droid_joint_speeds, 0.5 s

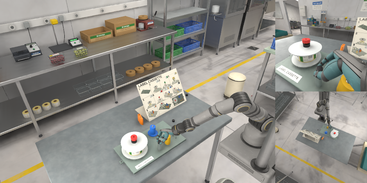R joints -76 41 -27 103 -9 -12 84, 405 470 93, -2 66 -75, 100 5 1, 6, tips 13 25 104, 14 51 105, 5 38 53. Torso joints 581. Base. Camera -258 1069 1062, 69 -47 -55, -59 -81 -4

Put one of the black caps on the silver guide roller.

[0.00, 0.00, 0.00, 0.00, 0.00, 0.00, 0.00, 0.79, 0.000, -0.018, 0.001, -0.001, 0.020, 0.001, 0.000, 0.001, 0.004, 0.000, 0.000, 0.000, 0.000]
